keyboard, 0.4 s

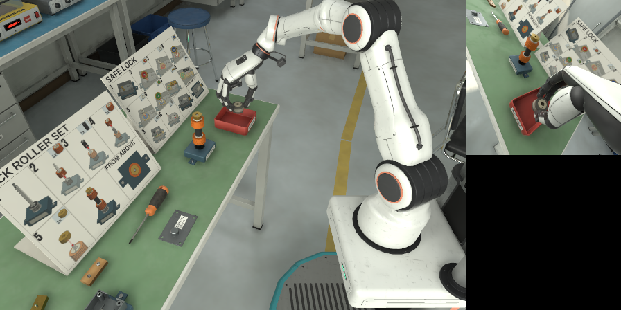R 20 742 1057, 0 100 -1, -98 0 -18, 34, tips 21 38 177, 34 92 178, 9 95 178, -14 60 80, -31 59 73. Camera 1654, 0 69 73, 100 0 0

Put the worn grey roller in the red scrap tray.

> a1 f4 w3 q1 x14 ring -1 1 -1
